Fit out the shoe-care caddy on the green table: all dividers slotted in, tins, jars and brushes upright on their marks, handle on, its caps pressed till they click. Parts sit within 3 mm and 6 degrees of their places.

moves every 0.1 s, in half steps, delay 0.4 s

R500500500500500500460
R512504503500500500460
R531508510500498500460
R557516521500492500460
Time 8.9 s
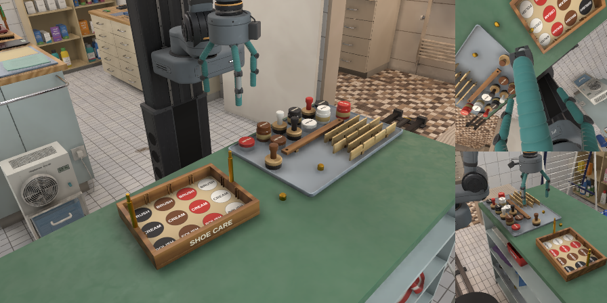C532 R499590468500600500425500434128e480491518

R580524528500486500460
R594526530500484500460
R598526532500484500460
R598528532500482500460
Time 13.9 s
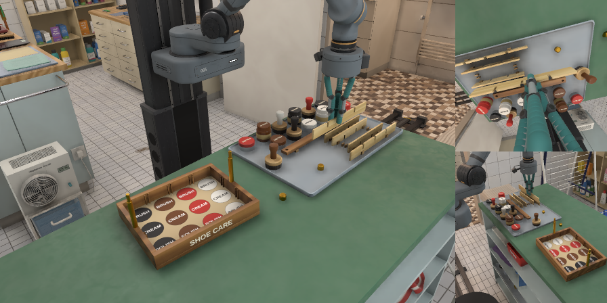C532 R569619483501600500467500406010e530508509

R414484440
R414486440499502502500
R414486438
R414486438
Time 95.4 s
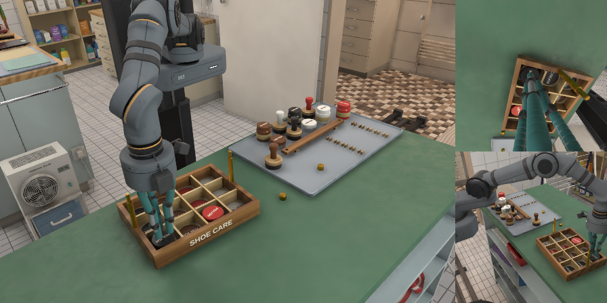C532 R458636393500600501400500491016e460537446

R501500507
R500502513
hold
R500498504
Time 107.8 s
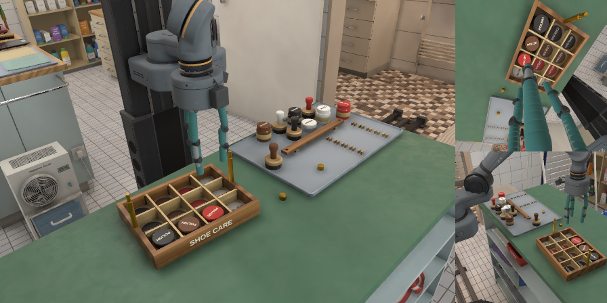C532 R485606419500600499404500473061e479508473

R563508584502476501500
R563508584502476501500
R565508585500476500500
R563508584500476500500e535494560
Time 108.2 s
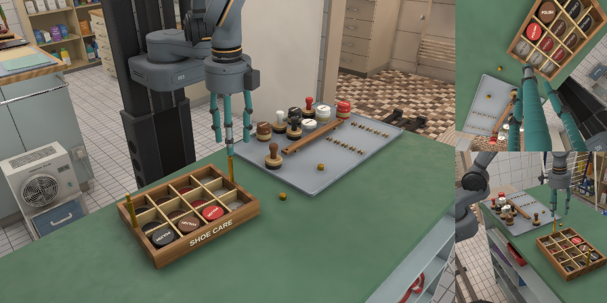C532 R499607438500600499410500456061e487502487

R563508584503476499500e535496557
R563508584503476499500
R563508584500476500500
R563508584500476500500
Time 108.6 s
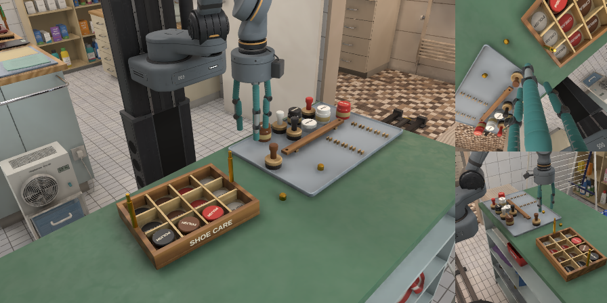C532 R513609457500600499420499440061e495499500

R565508585502476501500
R565508585503476499500
R564508583501476498500
R562510583500476500500
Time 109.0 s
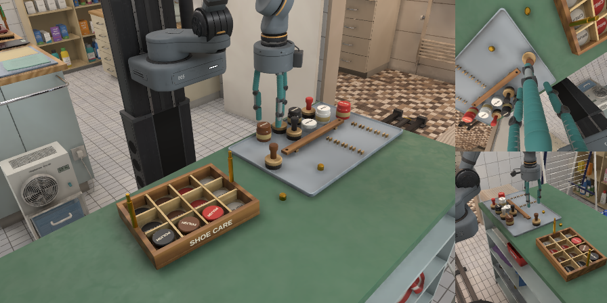C532 R529611478500600499434499424061e504498516

R562514583500476500500
R563522582501476498500
R561538576501478498500
R553550568501480498500
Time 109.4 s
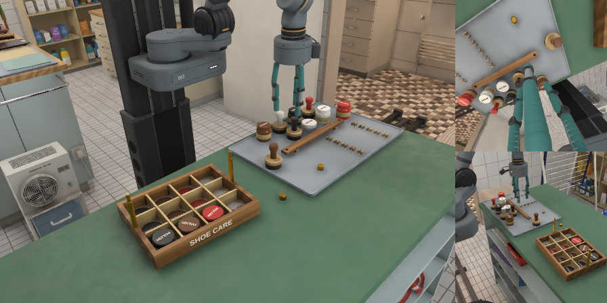C532 R541612495500600500447500415062e509498523

R538560550
R521564526
R509552509501500498500
R502534501
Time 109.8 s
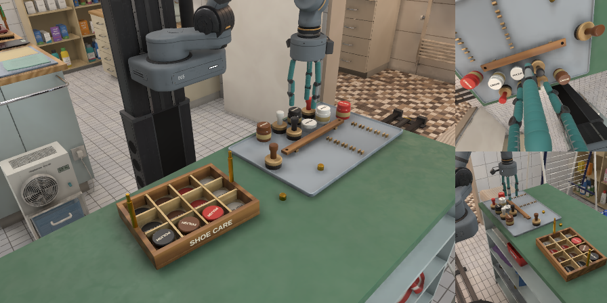C532 R555618513499600499463499407061e519502532

R498516499
R498504499
hold
hold
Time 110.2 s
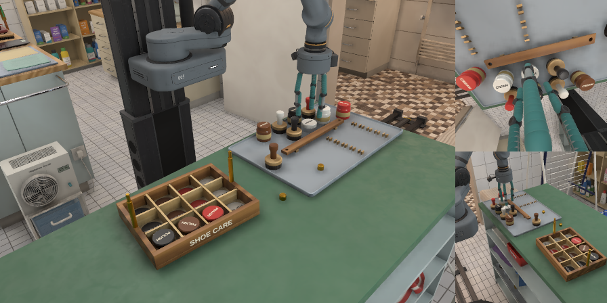C532 R560631520499600500468500405061e529509534

hold
R500512500
R502524501
R502524501
R500518500500500500486
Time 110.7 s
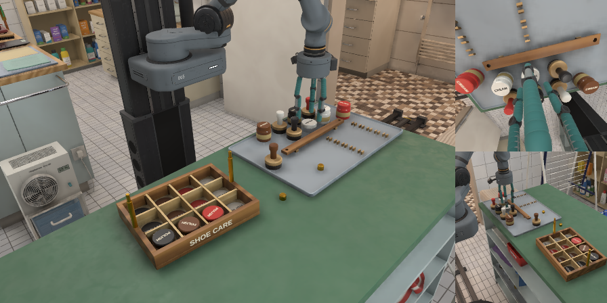C532 R560633520500600500468500405061e530510533

R500510500
R500504500
hold
hold
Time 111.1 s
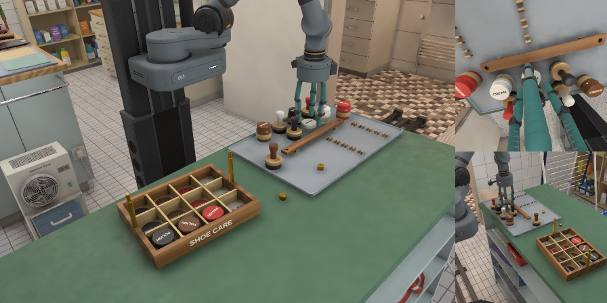C532 R561637520500600500468500405062e532512532

R500480500500500500493
R500454500
R497424496
R494406490
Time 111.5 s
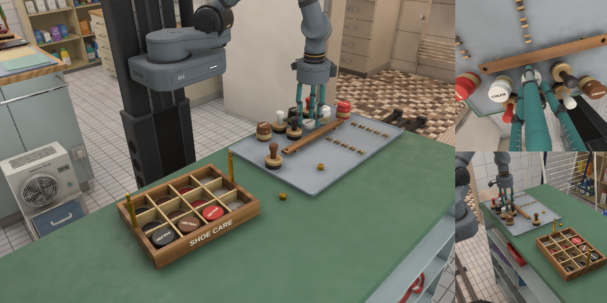C532 R561638520500600500468500405050e533513532

R481408471
R469418449
R456436430
R449454417e455484469
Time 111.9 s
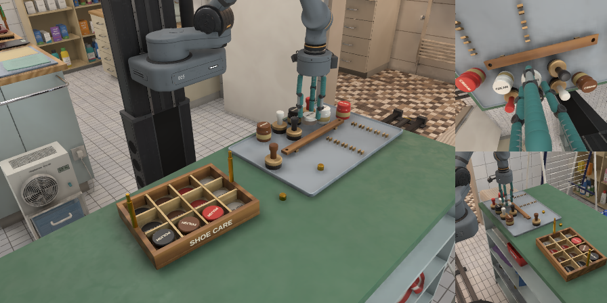C532 R560628520500600500468500405049e528507534

R443470412
R443478412
R442484409
R443488408
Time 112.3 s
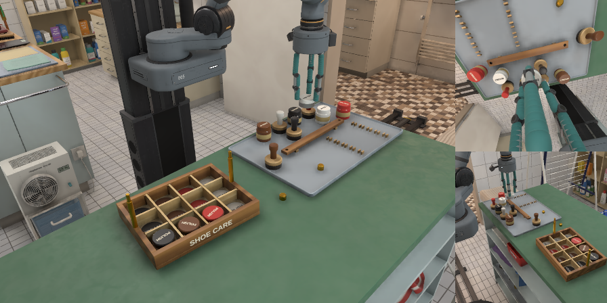C532 R553609508501600500468500405049e512498530

R443490408
R442490409
R442490409
R444490410
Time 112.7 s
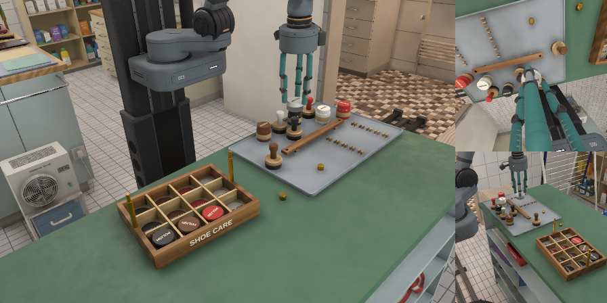C532 R540605488500600500468500405049e505496519

R444490410
R442490409
R442490409
R444492410
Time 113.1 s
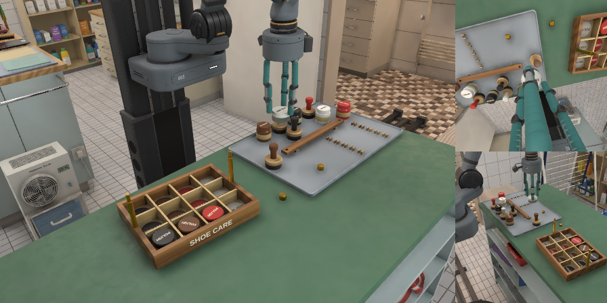C532 R529603470500600501468500405049e500497510

R444498410
R444506410
R445520413
R448538419
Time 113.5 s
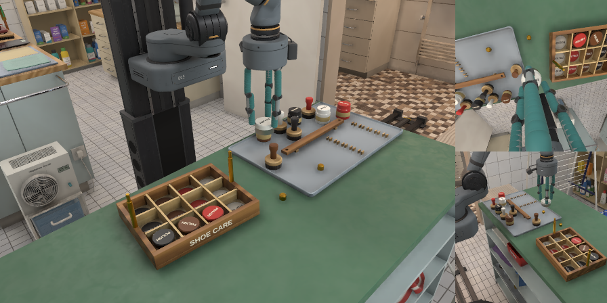C532 R515600448500600501468501405049e492500493

R461564439
R475584459
R491588482
R497578496e511536478
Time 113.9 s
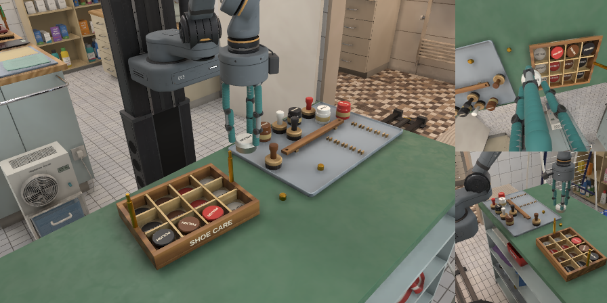C532 R503603428499600501468501405049e486506477

R501558503e512528490
R503536504
R501516503
R500504500
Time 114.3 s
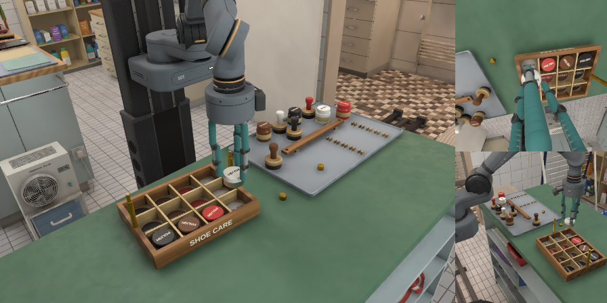C532 R498621421500600501468501405049e486516467

hold
hold
hold
R500512500
